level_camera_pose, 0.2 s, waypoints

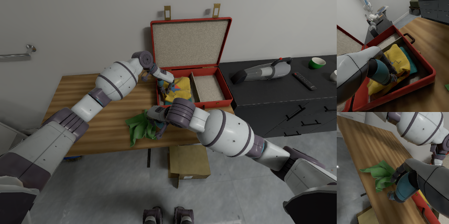R -51 619 331, 0 100 -1, -66 1 75, 33, tips 21 31 153, 30 85 154, 5 85 154. L -13 665 605, 0 100 0, -99 0 -14, 0, tips 21 -45 154, 30 -64 155, 6 -64 155. Base. Head 0 56. Camera 728, 0 83 56, 100 0 0
R487655333500600499434501575033t500500500i500500500m500500500 L497666401500600500401500486000t500500500i500500500m500500500 B500500500 E500500

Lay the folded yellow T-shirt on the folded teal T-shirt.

Ri500499500m500499500 L496664401t501485495i499508497m500504498
